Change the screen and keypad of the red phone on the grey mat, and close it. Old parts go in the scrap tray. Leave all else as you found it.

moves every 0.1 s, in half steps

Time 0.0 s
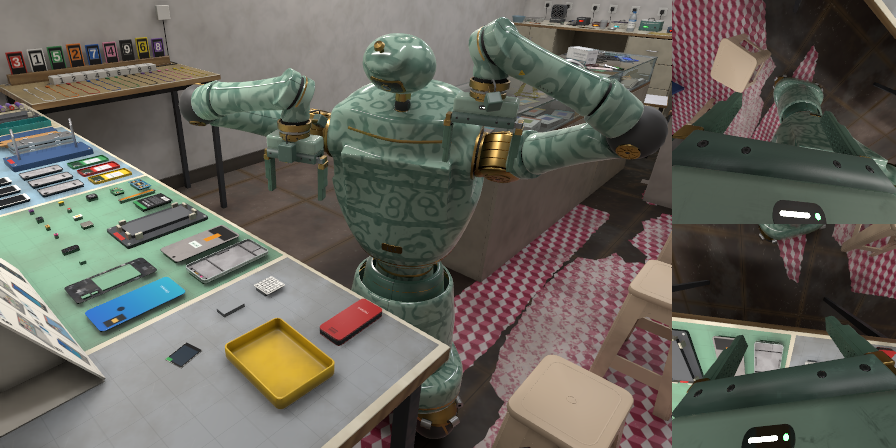C528 R479613498499600501592501461110e421574536 L568586477499600501408499539110e632565463

hold
R501496501 L501496501
R500486503e504482507 L501486504e504484510
R501474504e506466514 L501474504e507468515
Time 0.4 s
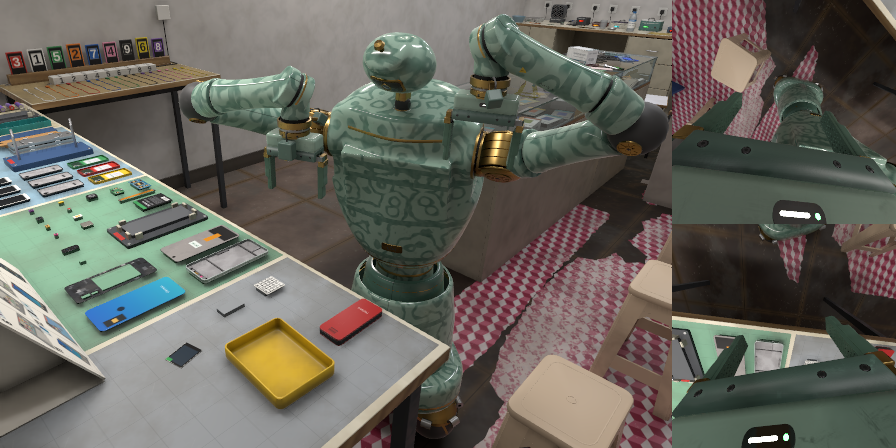C528 R479611498499600501592501461110e422573537 L569584478499600501408499540110e633563464

R501462504499500501500e509456517 L502464507499500501500e509458520
R501456504e509452517 L503456506e507454521
R501452501e510450518 L501452501e505450521
R500452500e512450517 L500452500e505450521
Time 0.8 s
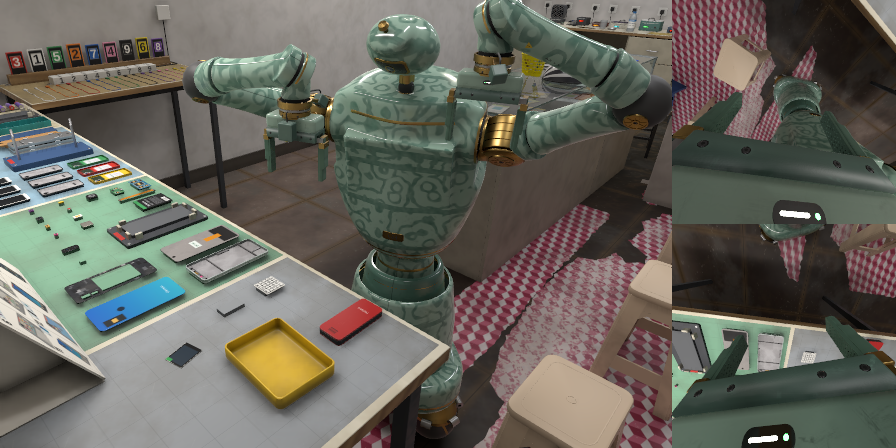C528 R480600499499600500592501461110e424562541 L569574478499600500408499539110e634553469

R501460501e509458514 L500460503e503456517
R501462501e507460513 L501464501e503460514
R500460500e507456515 L500460500e504456515
R499458501e509454517 L501458501e503454517
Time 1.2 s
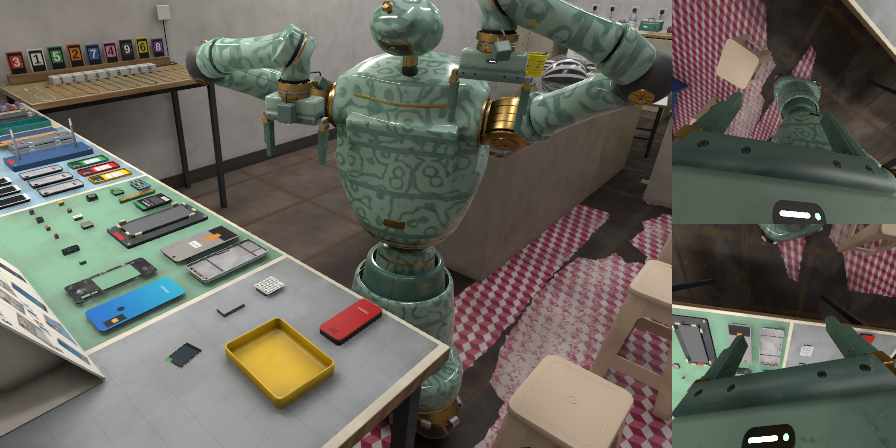C528 R480593499499600500592501461110e426552544 L569566478499600500408499539110e635543472

R500460503e509456514 L500460503e504456515
R501460501e507456513 L500460500e503456514
R500460500e509454514 L500458500e503454514
R500458500e509454514 L501458501e502454516
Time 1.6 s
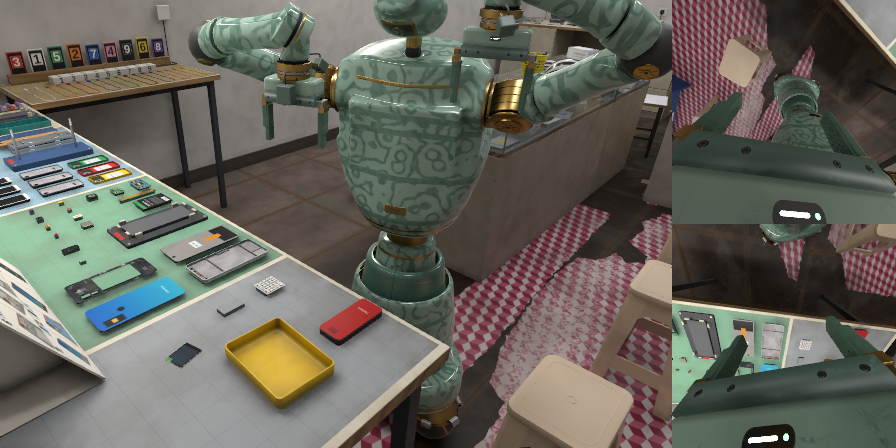C528 R480583499499600500592501461110e428542547 L569556478499600500408499539110e636533476

R500460500e509458511 L500462500e503458514
R500466500e507462510 L500464500e502460513
R500466500e507462510 L500464500e500460511
R500462500e507460510 L500464500e500460511
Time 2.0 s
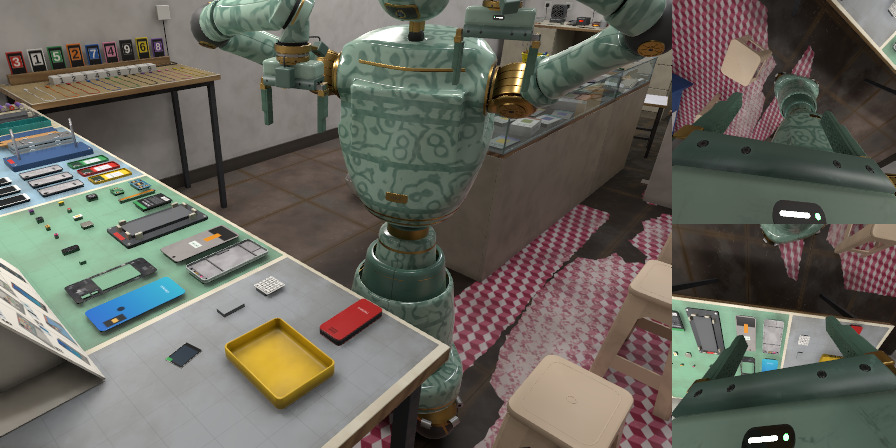C528 R480575499499600500592501461110e430533549 L569548478499600500408499539110e636524479

R501464501e507460510 L500464500e502460510
R500462500e507456510 L500460500e500456511
R499460499e507454510 L500460500500500500500e502454513
R500464500e509458508 L500464500e502456510
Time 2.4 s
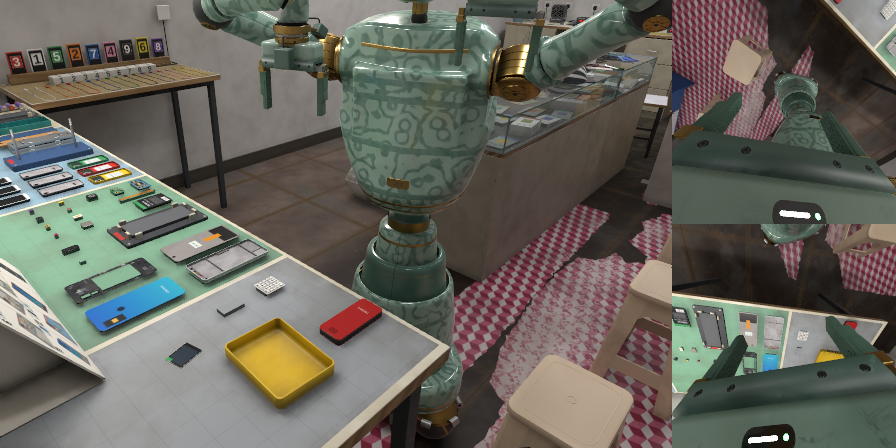C528 R480566498499600500592501461110e432523551 L569540478499600500408499539110e637514481

R500472500e506462506 L499472499e502462507
R500482500e504474504 L499482499e501474504
R500494500e501490501 L500494500e500490503
Re503496500 L500500500501500499500
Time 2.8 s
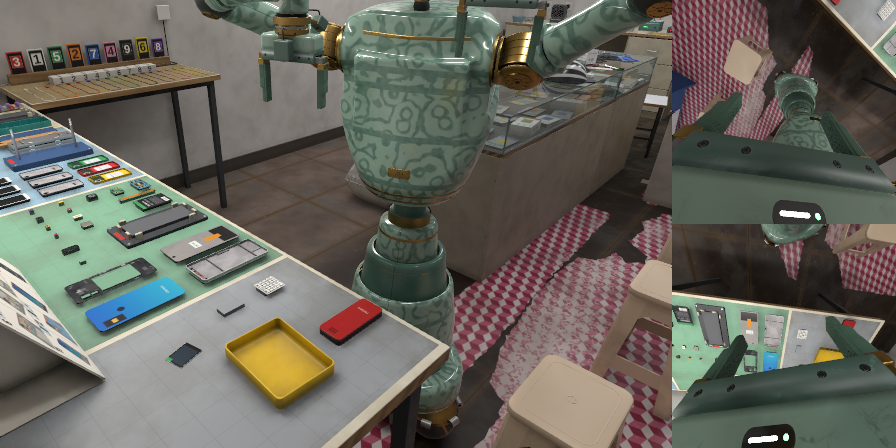C528 R480564498499600501592501461110e433517552 L569537478499600500408499539110e637509482

hold
R500496500
hold
B500500501
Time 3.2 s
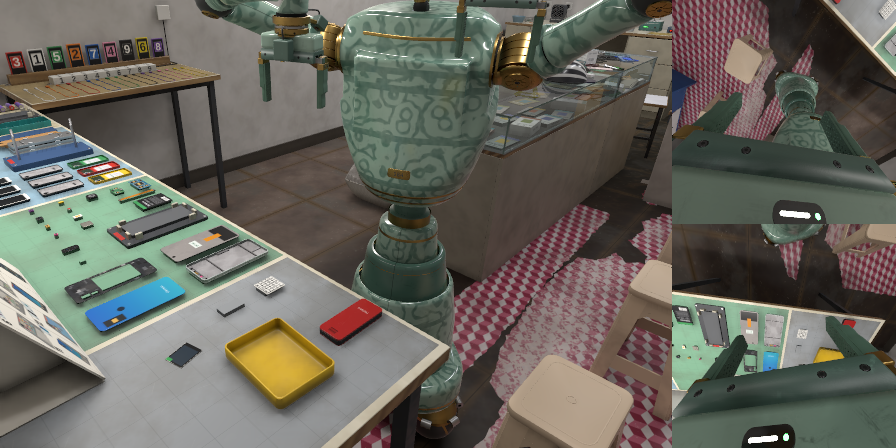C528 R479563498499600500592501461110e433517552 L569537478500600501408499539110e637509482

B502496507
B505490519
B509483533
B513477545
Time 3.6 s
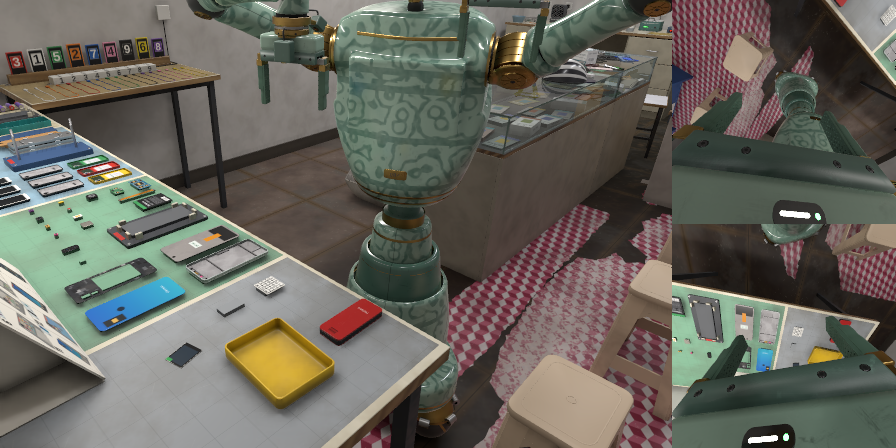C528 R480563492499600500595501468110e430517545 L570537478500600501405499532110e637509487

B517472555
B520468564
B521466570
B522464573
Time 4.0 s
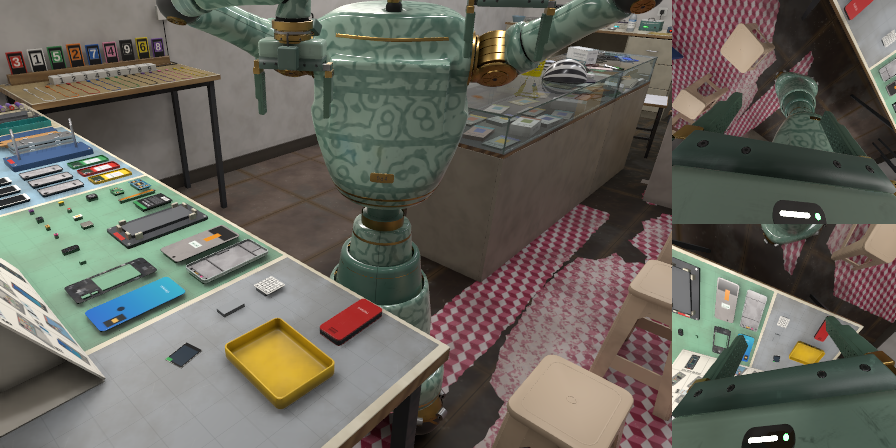C528 R482563475499600500599501488110e423517518 L573537480500600501401499513110e638509501

B522464572
B522465570
B520467566
B517471558
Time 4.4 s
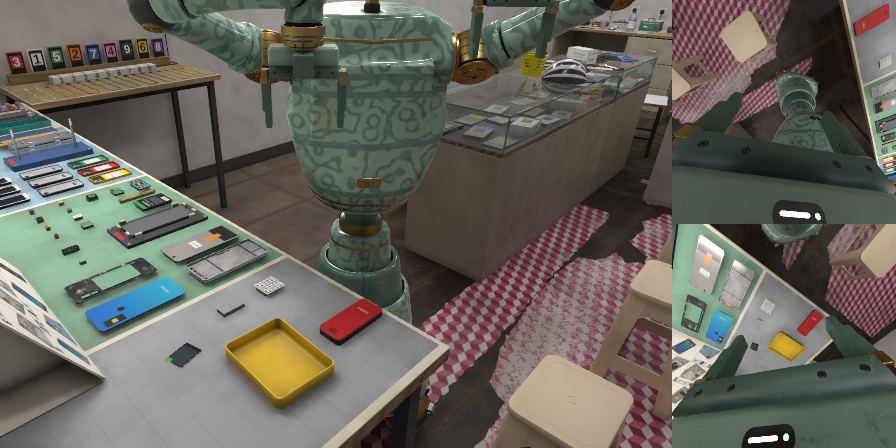C528 R487563461499600500600501507110e422517488 L576537482499600501400499494110e635509517

B514476548
R501498504500500500500 B511482536
B507488523
B503495510
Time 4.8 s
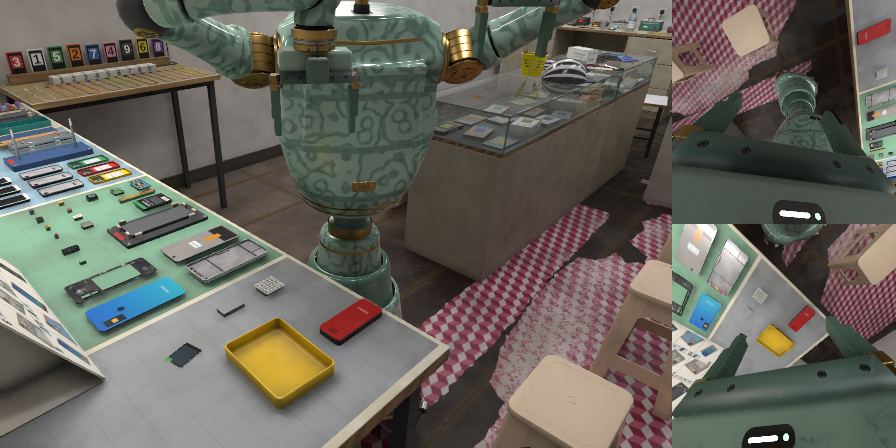C528 R492564452499600500598501519110e424517471 L578537483499600501402500482110e632508525

hold
hold
hold
hold
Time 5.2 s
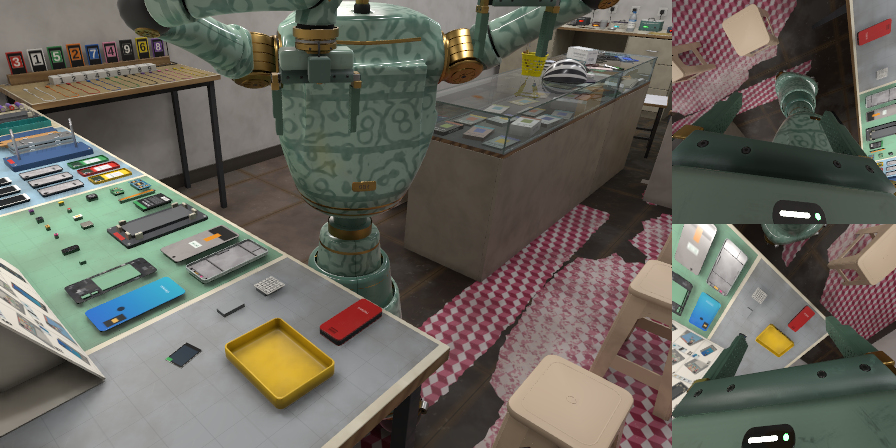C528 R492563452499600500598501518110e424517471 L578537484499600500402499482110e632508525

R501502499500510500500 L496502490497498503500
R506504500501522499460 L493506476492494506460
R511508497500540497460 L487514454486488509460
R513512493501558496468 L479522432480482514460
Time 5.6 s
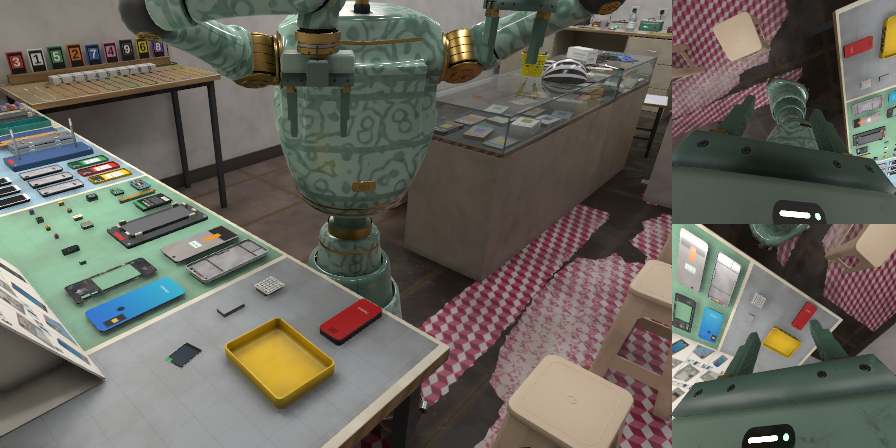C528 R494565451500600500600500495070e425518470 L576539476494600493403493476068e632511523

R515516490503576494500 L472528414475478520489
R521520490501588493500 L469528403469476523500
R523522491503594494500 L465528399471474527500
R521520490504596493500 L461528400471472533500
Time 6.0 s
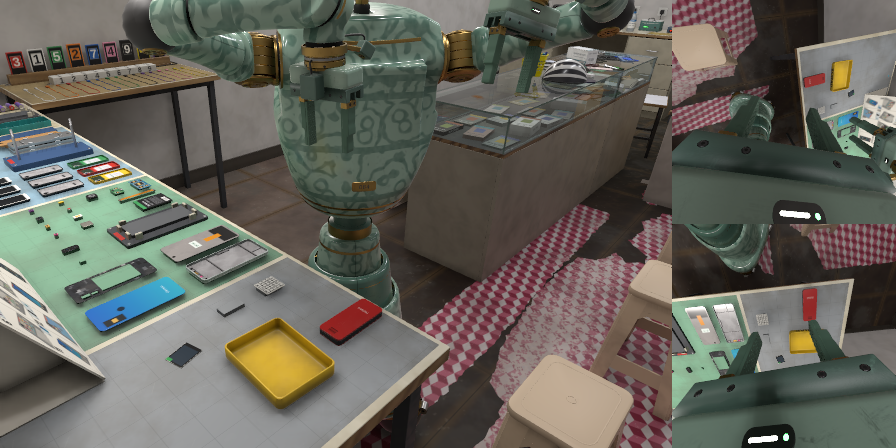C528 R498569449505600500575497434066e426524467 L568546455480593471413469462066e632520515

R521522490506596494500 L453526402474472539500
R521524490507596493500 L448524405475472546500
R521524490508596494500 L444524409479472553500
R520524491508596494500 L439526413482472561500
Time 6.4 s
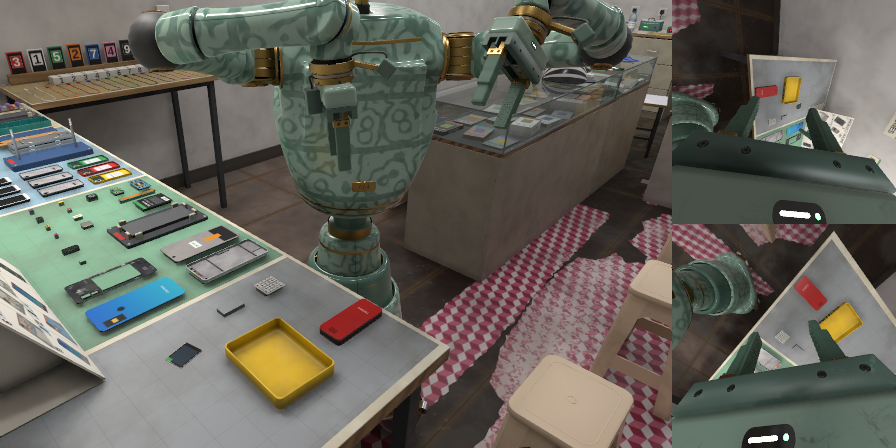C528 R502574447509600500520499402066e429530464 L559551436461579453435440454066e631534507

R518526490511596494500 L432528417487474571500
R518526490511596494500 L428530427493474579500
R515528490513596496500 L431538441503478586500
R514530491513596496500 L439544454508482589500
